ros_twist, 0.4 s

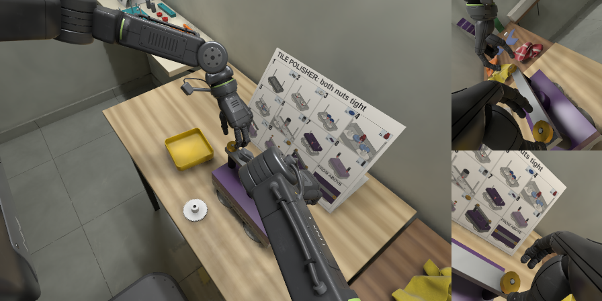R 502 -100 199, 0 1 -100, 99 -17 0, 41, tips 13 13 105, 20 66 105, 5 67 105, -8 34 56, -18 33 50. L 504 113 197, 0 0 -100, 0 100 0, 41, tips 13 -13 105, 20 -66 105, 5 -67 105, -9 -34 55, -18 -32 50. Base. Camera 213 -239 724, 38 49 -79, 80 -60 0

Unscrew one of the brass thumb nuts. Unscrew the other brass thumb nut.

right_twist: {linear: {x: -0.001, y: -0.001, z: -0.014}, angular: {x: 0.00, y: 0.00, z: 0.00}}
right_gripper: {position: 0.042}
right_thumb: {thumb_x: 0.000, thumb_y: 0.000, thumb_z: 0.000}
right_index: {index_x: 0.000, index_y: 0.000, index_z: 0.000}
right_middle: {middle_x: 0.000, middle_y: 0.000, middle_z: 0.000}
right_ring: {ring_x: 0.000, ring_y: 0.000, ring_z: 0.000}
right_little: {little_x: 0.000, little_y: 0.000, little_z: 0.000}
left_twist: {linear: {x: -0.002, y: 0.000, z: -0.014}, angular: {x: 0.00, y: 0.00, z: 0.00}}
left_gripper: {position: 0.042}
left_thumb: {thumb_x: 0.000, thumb_y: 0.000, thumb_z: 0.000}
left_index: {index_x: 0.000, index_y: 0.000, index_z: 0.000}
left_middle: {middle_x: 0.000, middle_y: 0.000, middle_z: 0.000}
left_ring: {ring_x: 0.000, ring_y: 0.000, ring_z: 0.000}
left_little: {little_x: 0.000, little_y: 0.000, little_z: 0.000}
cmd_vel: {linear: {x: 0.000, y: 0.000}, angular: {z: 0.000}}
